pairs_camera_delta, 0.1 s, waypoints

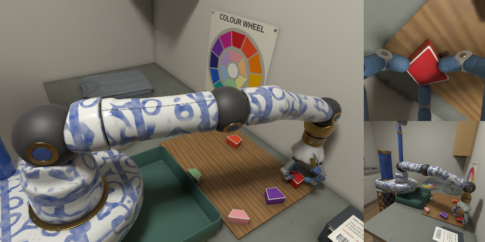R 375 181 794, -3 83 56, -75 -39 53, 39, tips 0 -29 133, 24 14 132, -24 14 133. Base. Camera 614, 3 -83 -56

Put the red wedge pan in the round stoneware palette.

position x=+1 y=-14 z=-11 rotation rx=+0.2 ry=+0.0 rz=-0.2 grip=-14 thumb thumb_x=+0 thumb_y=+4 thumb_z=-2 index index_x=-5 index_y=-3 index_z=-2 middle middle_x=+5 middle_y=-3 middle_z=-3 | base forward=+0 left=+0 turn_left=+0.0
